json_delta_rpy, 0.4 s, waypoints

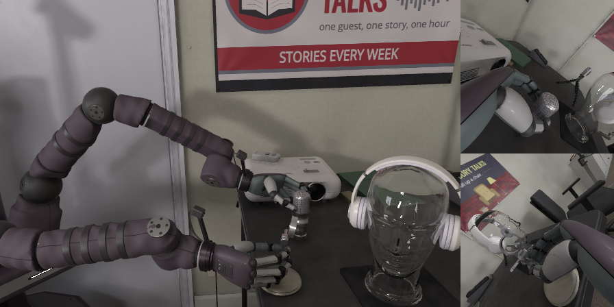R 812 398 795, 41 91 -9, 91 -41 0, 4, tips 15 31 139, 21 50 140, 3 51 140, -13 49 136, -27 48 121. L 744 584 813, 93 -10 -34, -11 -99 0, 37, tips 15 -13 139, 23 -65 140, 7 -65 140, -9 -35 59, -22 -34 53. Camera 1160 -157 1237, -63 71 -32, 75 66 -2

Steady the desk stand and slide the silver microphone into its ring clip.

{"right": {"position": {"x": -0.1, "y": 0.0, "z": 0.4}, "rotation": {"roll": 0.2, "pitch": 0.1, "yaw": 0.0}, "grip": 0.00, "thumb": {"thumb_x": 2.1, "thumb_y": 21.7, "thumb_z": -7.1}, "index": {"index_x": -1.5, "index_y": -11.0, "index_z": -5.2}, "middle": {"middle_x": 0.6, "middle_y": -4.9, "middle_z": -2.4}, "ring": {"ring_x": 1.1, "ring_y": -3.6, "ring_z": -1.7}, "little": {"little_x": 0.0, "little_y": -0.1, "little_z": 0.0}}, "left": {"position": {"x": -7.6, "y": -2.2, "z": 44.6}, "rotation": {"roll": 3.4, "pitch": -1.3, "yaw": -4.2}, "grip": 0.19, "thumb": {"thumb_x": 2.8, "thumb_y": -25.0, "thumb_z": -5.1}, "index": {"index_x": -1.7, "index_y": 13.4, "index_z": -4.1}, "middle": {"middle_x": -1.0, "middle_y": 12.5, "middle_z": -5.1}, "ring": {"ring_x": 0.0, "ring_y": -1.9, "ring_z": -0.7}, "little": {"little_x": -1.0, "little_y": -0.9, "little_z": -0.7}}}
